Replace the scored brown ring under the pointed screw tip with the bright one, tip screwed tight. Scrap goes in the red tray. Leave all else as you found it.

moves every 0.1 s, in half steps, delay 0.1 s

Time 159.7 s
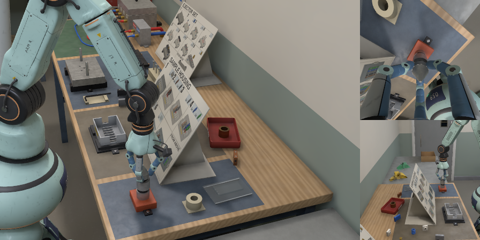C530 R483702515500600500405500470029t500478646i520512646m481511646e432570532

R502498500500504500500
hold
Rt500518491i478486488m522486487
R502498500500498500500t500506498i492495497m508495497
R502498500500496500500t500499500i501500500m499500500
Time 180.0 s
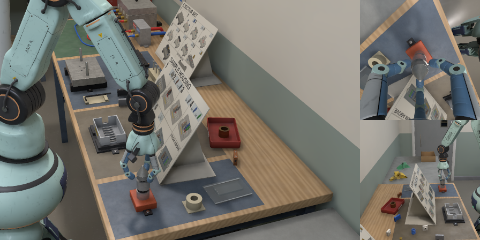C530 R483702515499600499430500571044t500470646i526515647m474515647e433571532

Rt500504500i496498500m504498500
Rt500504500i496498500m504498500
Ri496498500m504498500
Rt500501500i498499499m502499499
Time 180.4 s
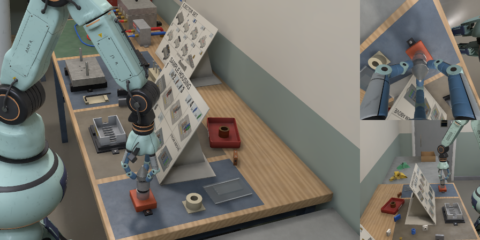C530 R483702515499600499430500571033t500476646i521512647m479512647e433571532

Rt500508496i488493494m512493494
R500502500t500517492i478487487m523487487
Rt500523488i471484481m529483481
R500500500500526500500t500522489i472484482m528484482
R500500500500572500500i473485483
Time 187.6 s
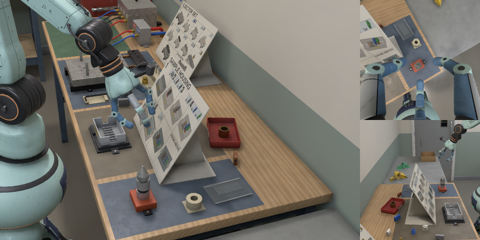C530 R483655515548587487442520421062t500461646i534519647m466520646e378563548

hold
hold
hold
hold
hold
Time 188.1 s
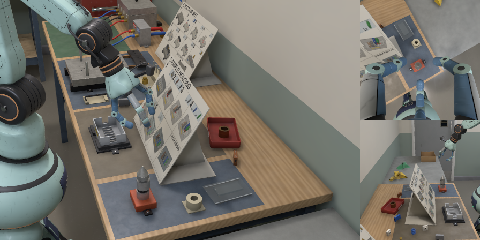C530 R483655515548587487442520421062t500461646i534519647m466520646e378563548

done
